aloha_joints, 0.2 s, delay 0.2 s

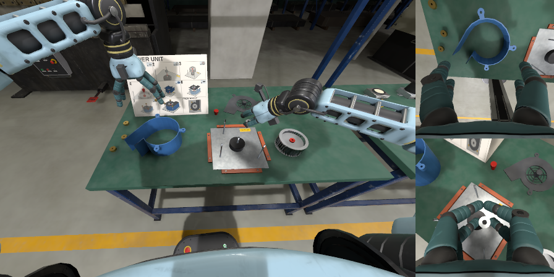R joints 95 72 -96 121 -104 52 -67, 522 -205 165, 54 32 -78, 53 -85 1, 0, tips 19 -9 128, 19 6 127, -19 15 131, -19 -16 131. L joints 115 31 -102 73 -69 97 -49, 544 173 266, 0 0 -100, 0 -100 0, 112, tips 19 66 131, 19 -66 131, -19 -66 131, -19 66 131. Torso joints 700. Base. Head -6 51. Camera 129 -8 544, 62 -6 -78, -10 -99 0
[2.016, 0.535, -1.788, 1.276, -1.213, 1.697, -0.848, 1.00, 0.019, 0.066, 0.131, 0.019, -0.066, 0.131, -0.019, -0.066, 0.131, -0.019, 0.066, 0.131, 1.665, 1.258, -1.674, 2.120, -1.807, 0.906, -1.175, 0.00, 0.019, -0.009, 0.128, 0.019, 0.006, 0.127, -0.019, 0.015, 0.131, -0.019, -0.016, 0.131, 0.700, 0.000, 0.000, 0.000, -0.101, 0.892]

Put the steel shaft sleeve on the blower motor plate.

[2.015, 0.537, -1.789, 1.280, -1.213, 1.695, -0.847, 1.00, 0.019, 0.066, 0.131, 0.019, -0.066, 0.131, -0.019, -0.066, 0.131, -0.019, 0.066, 0.131, 1.547, 1.212, -1.741, 2.130, -1.947, 0.760, -1.163, 0.00, 0.019, -0.002, 0.125, 0.019, -0.005, 0.122, -0.019, -0.006, 0.121, -0.019, 0.005, 0.121, 0.701, 0.000, 0.000, 0.000, -0.101, 0.892]
